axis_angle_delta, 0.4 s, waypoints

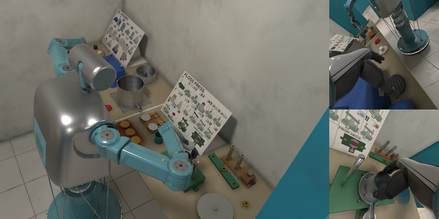R 463 -294 121, -1 -2 -100, 87 -50 0, 61, tips 16 9 124, 23 85 125, 6 86 125. L 309 609 51, 0 -1 -100, -7 100 -1, 96, tips 15 12 123, 24 -106 124, 6 -106 126. Base. Camera -195 -942 1264, 45 58 -68, 84 -53 10

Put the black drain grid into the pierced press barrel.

right position: 0.0 0.0 0.0; gripper: 4.7; thumb: 0.1 1.8 -0.2; index: 0.0 -0.9 0.0; middle: 0.0 -1.0 -0.1
left position: 0.3 0.5 -0.4; rotation: 0.01 -0.02 -1.00 4.8; thumb: 0.0 0.0 0.0; index: 0.0 0.0 0.0; middle: 0.0 0.0 0.0
